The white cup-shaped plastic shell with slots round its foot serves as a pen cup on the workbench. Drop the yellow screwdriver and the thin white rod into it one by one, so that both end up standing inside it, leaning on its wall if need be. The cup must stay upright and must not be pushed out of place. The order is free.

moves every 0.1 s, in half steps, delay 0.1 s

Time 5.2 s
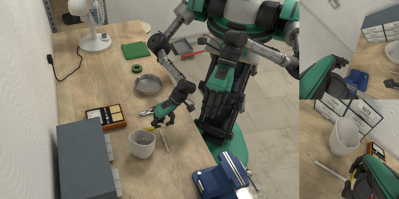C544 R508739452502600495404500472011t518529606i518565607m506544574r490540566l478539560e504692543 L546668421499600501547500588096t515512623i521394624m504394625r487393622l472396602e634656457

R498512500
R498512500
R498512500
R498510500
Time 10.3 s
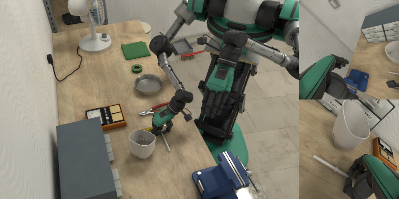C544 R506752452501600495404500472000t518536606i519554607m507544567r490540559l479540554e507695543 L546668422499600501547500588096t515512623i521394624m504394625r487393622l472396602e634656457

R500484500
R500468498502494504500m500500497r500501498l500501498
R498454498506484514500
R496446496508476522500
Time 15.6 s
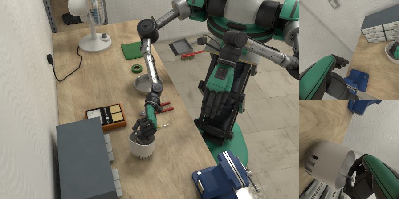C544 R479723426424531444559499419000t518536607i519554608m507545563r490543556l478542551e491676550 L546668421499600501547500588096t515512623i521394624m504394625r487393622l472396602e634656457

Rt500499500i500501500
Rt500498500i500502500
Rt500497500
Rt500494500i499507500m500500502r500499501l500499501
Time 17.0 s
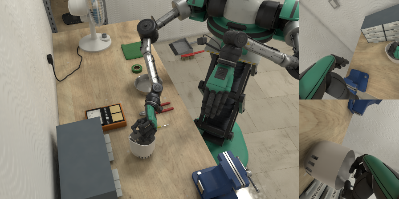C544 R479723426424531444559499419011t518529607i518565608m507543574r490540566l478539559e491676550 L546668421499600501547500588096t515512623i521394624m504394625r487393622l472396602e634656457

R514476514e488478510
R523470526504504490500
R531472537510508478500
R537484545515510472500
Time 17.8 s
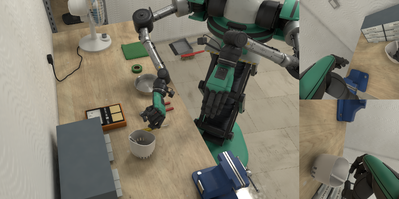C544 R490718439429554455551495414011t518529607i518565608m507543574r490541566l478539559e485667557 L546668421499600501547500588096t515512623i521394624m504394625r487393622l472396602e634656457

R531534553517512468500
R529540549517512468500
R527544545517512468500
R523546536517512468500
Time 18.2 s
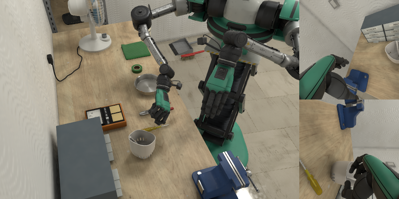C544 R497726450441574468543495410011t518529607i518565608m507543574r490541566l478539559e483665562 L546668421499600501547500588096t515512623i521394624m504394625r487393622l472396602e634656457

R517548530517512468500
R512546522517512468500
R506542514517510468500
R502532504513508474500
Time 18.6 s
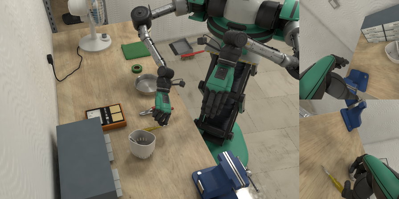C544 R501737457458589482534497406011t518529607i518565608m507543574r490541566l478539559e483667563 L546668421499600501547500588096t515512623i521394624m504394625r487393622l472396602e634656457

R500522498508506482500e504496484
R500510498504504490500
R500502498502502496500
R500500500
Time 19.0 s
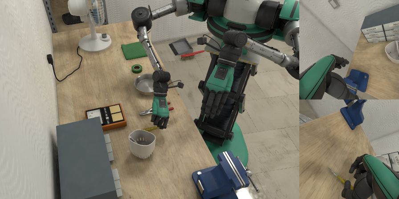C544 R502742458470595490529499404011t518529607i518565608m507543574r490541566l478539559e483666561 L546668421499600501547500588096t515512623i521394624m504394625r487393622l472396602e634656457

hold
hold
R500504500
R498508500500498500500
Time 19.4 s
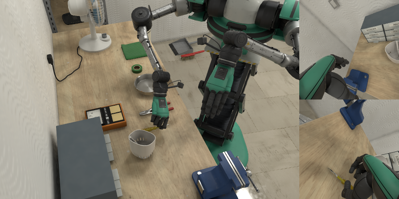C544 R502742458470595491529500404011t518529607i518565608m507543574r490541566l478539559e483666561 L546668421499600501547500588096t515512623i521394624m504394625r487393622l472396602e634656457

R498512500
R498512500
R500512500
R500510500
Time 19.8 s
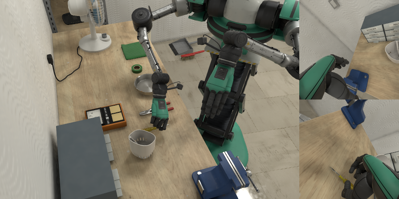C544 R502745458470595491530500405011t518529607i518565608m507543574r490541566l478539559e484667560 L546668421499600501547500588096t515512623i521394624m504394625r487393622l472396602e634656457

R498510500500498500500
R498510500
R500512500
R500512500
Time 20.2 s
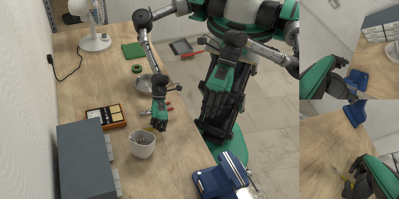C544 R501747458471595490531500405011t518529607i518565608m507543574r490541566l478539559e484668560 L546668421499600501547500588096t515512623i521394624m504394625r487393622l472396602e634656457

R500510500
R500510500
R500510502
R500512502
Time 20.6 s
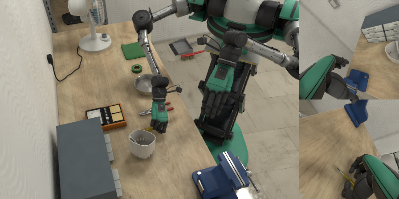C544 R501750458471595490530500405011t518529607i518565608m507543574r490541566l478539559e485670559 L546668421499600501547500588096t515512623i521394624m504394625r487393622l472396602e634656457

R500512500
R500512500
R500510500
R500498500
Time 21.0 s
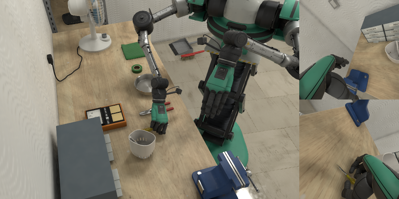C544 R501751458471595490531499405011t518529606i518565607m507543574r490541566l478539559e485671559 L546668422499600501547500588096t515512623i521394624m504394625r487393622l472396602e634656457

hold
hold
R500500500
hold
hold
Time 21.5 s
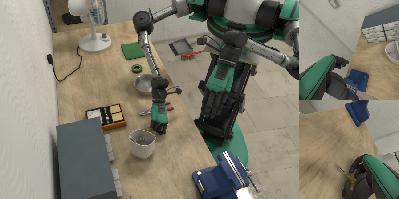C544 R501751458471595490531500405011t518528607i518565608m507543574r490541566l478539559e485670559 L546668421499600501547500588096t515512623i521394624m504394625r487393622l472396602e634656457

Rt500503500i500497500
Rt500505500i500495500
hold
Rt500503500i501495500
Ri501495500
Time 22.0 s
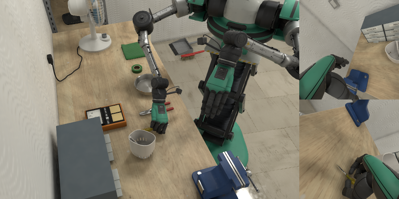C544 R501751458471595490531500405004t518533607i518561608m507543574r490541566l478539559e485670559 L546668421499600501547500588096t515512623i521394624m504394625r487393622l472396602e634656457

Rt500502500i501495500
Rt500502500i500495500
Rt500503500i500495500
Rt500503500i500496500
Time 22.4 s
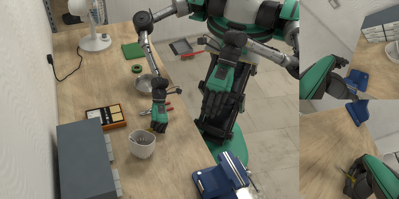C544 R501751458471595490531500405000t518535607i519555608m507543574r490541566l478539559e485670559 L546668421499600501547500588096t515512623i521394624m504394625r487393622l472396602e634656457

Rt500500499i500499499
Rt501504497i501496497m500500498r500500498l501500499
Rt501507495i502493495m500500497r500500497l501500497
Rm500500497
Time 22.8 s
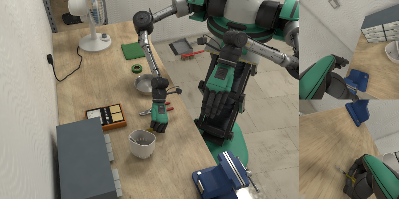C544 R501751458471595490531500405000t518536606i520553607m507543572r490541565l479539558e485671559 L546668421499600501547500588096t515512623i521394624m504394625r487393622l472396602e634656457

Rt500503498i500497498m500500497r500500497l501500497
Rt500502499i499498499m500500497r500500497
Rm500500497l501501498
Rm500500497r500500497l500500498
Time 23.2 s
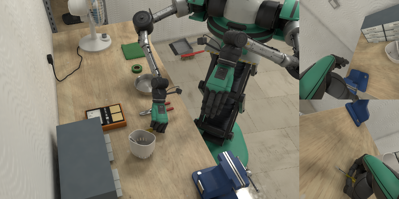C544 R501751458471595490531500405000t518536606i519553607m507543569r490540561l479539555e485671559 L546668421499600501547500588096t515512623i521394624m504394625r487393622l472396602e634656457

R500498500t501504499i501497499m500500497l500500498
R500488500
R500474500500502498500m500501498r500501498l500501499
R500456498496512490500
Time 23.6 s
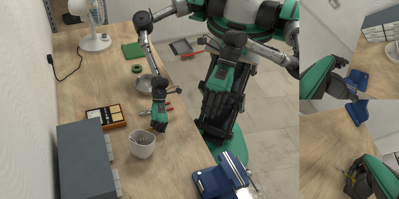C544 R501750458471595490530500405000t518536606i520553608m507544565r490540559l479539553e485670559 L546668421499600501547500588096t515512623i521394624m504394625r487393622l472396602e634656457

R498444496490522482500
R494440492488526478500i500496498m500500499r500501499l500501499
R494442488488528476500
R494444484489528474500
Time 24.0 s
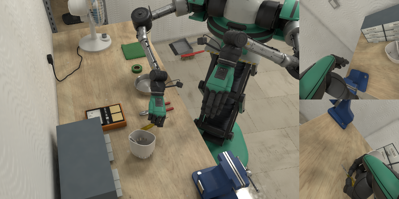C544 R501739456482598488515491402000t518536606i519553608m507544564r490542558l478541552e483668563 L546668422499600501547500588096t515512623i521394624m504394625r487393622l472396602e634656457

R492448484488530476500
R492450482488530476500
R492450478488528476500
R490450476488528476500e498490500
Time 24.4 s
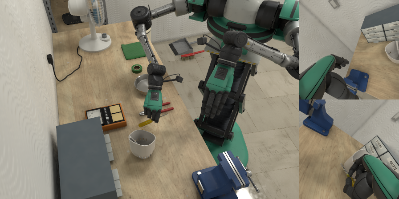C544 R500728452497598482491482402000t518536606i519553608m507544564r490542557l478541552e482667565 L546668421499600501547500588096t515512623i521394624m504394625r487393622l472396602e634656457

R490454476486528476500
R491456474486528476500
R489458472488528476500
R489460470488530476500
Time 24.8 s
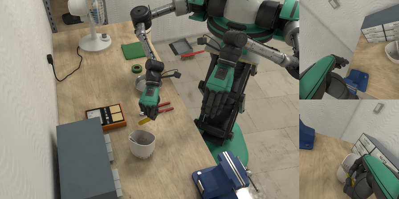C544 R498718446510596473468478408000t518536606i519553608m507544564r490542557l478541552e482667565 L546668421499600501547500588096t515512623i521394624m504394625r487393622l472396602e634656457

R489464470488530476500
R489466470486528476500
R489466468486528476500
R489470468488530476500
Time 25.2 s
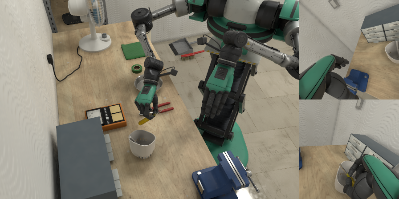C544 R496709438521589460443479421000t518536606i519553608m507544564r490542557l478541552e484668561 L546668421499600501547500588096t515512623i521394624m504394625r487393622l472396602e634656457

R487474470488530478500
R489476470488528478500
R489478468486528476500
R491482468486528476500
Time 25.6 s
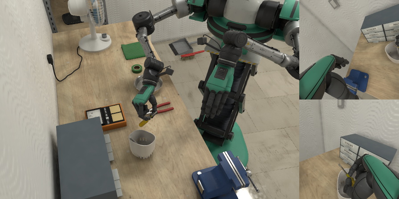C544 R494705432526583450426484434000t518536606i519553608m507544564r490542557l478541552e485670558 L546668421499600501547500588096t515512623i521394624m504394625r487393622l472396602e634656457

R491486470488530476500
R491486472488530476500
R491490474488530476500e514508476
R491496474486528476500
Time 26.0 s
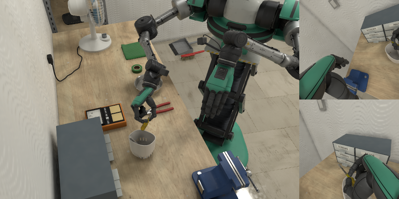C544 R491701424529571436411496455000t518536606i519553608m507544564r490542557l478541552e489674551 L546668421499600501547500588096t515512623i521394624m504394625r487393622l472396602e634656457

R492496476486528478500
R494502482490522482500
R496500488494514488500
R498502496498508494500
